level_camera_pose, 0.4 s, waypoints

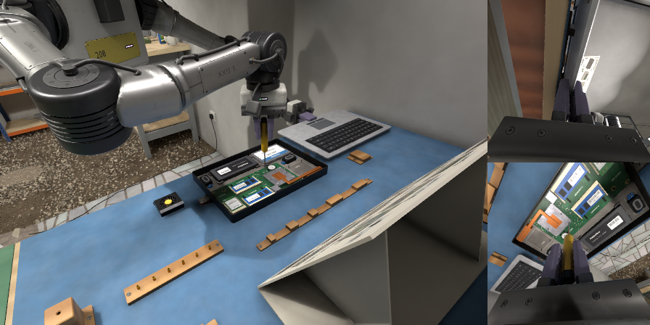R 30 265 544, 0 100 0, -100 0 6, 16. L 219 394 876, 55 0 -83, 0 -100 0, 5. Base. Camera 406, -4 54 84, 100 7 0
R508566386500600500400500506016 L555599469555500417500400500005 B500500500

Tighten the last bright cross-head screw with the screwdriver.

R508565386500600500411500454000 L555598469555500417500400500000
